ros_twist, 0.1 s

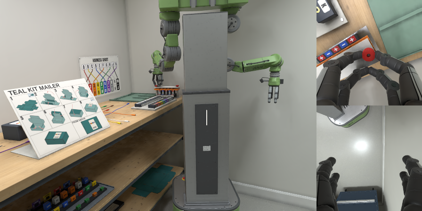R 40 -479 37, 0 0 -100, 89 -46 0, 126, tips 18 -74 147, 18 74 147, -18 74 147, -18 -74 147. L 492 321 109, 0 0 -100, 77 64 0, 18, tips 19 16 146, 18 -19 146, -18 -5 145, -18 4 145. Base. Camera -1508 200 370, 97 6 -22, 5 -100 -5

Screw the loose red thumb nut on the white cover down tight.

right_twist: {linear: {x: 0.000, y: 0.000, z: 0.000}, angular: {x: 0.00, y: 0.00, z: 0.00}}
right_gripper: {position: 0.126}
right_thumb: {thumb_x: 0.000, thumb_y: 0.000, thumb_z: 0.000}
right_index: {index_x: 0.000, index_y: 0.000, index_z: 0.000}
right_middle: {middle_x: 0.000, middle_y: 0.000, middle_z: 0.000}
right_ring: {ring_x: 0.000, ring_y: 0.000, ring_z: 0.000}
left_twist: {linear: {x: -0.010, y: -0.005, z: 0.005}, angular: {x: 0.00, y: 0.00, z: -0.66}}
left_gripper: {position: 0.003}
left_thumb: {thumb_x: 0.000, thumb_y: 0.000, thumb_z: 0.000}
left_index: {index_x: 0.000, index_y: 0.000, index_z: 0.000}
left_middle: {middle_x: 0.000, middle_y: 0.000, middle_z: 0.000}
left_ring: {ring_x: 0.000, ring_y: 0.000, ring_z: 0.000}
cmd_vel: {linear: {x: 0.000, y: 0.000}, angular: {z: 0.00}}
